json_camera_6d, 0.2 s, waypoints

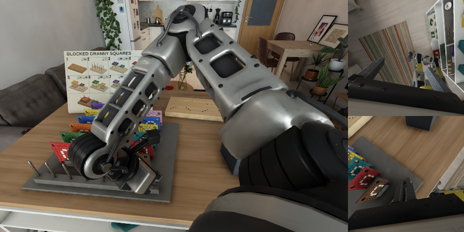R -49 160 437, 41 45 79, 70 40 -59, 5. L -397 286 -53, 0 83 56, 60 -45 66, 110. Base. Head -53 34. Camera 448, 0 -83 -56
{"right": {"position": [-0.049, 0.160, 0.437], "rotation": [0.583, -0.797, 0.156, 0.702, 0.399, -0.590], "gripper": 0.005}, "left": {"position": [-0.397, 0.286, -0.053], "rotation": [-0.803, -0.335, 0.493, 0.596, -0.451, 0.665], "gripper": 0.110}, "base": [0.000, 0.000, 0.000], "head": [-0.932, 0.596]}

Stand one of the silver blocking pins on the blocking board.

{"right": {"position": [-0.047, 0.140, 0.427], "rotation": [0.584, -0.797, 0.156, 0.702, 0.399, -0.589], "gripper": 0.000}, "left": {"position": [-0.397, 0.286, -0.052], "rotation": [-0.803, -0.335, 0.492, 0.596, -0.451, 0.665], "gripper": 0.110}, "base": [0.000, 0.000, 0.000], "head": [-0.930, 0.595]}
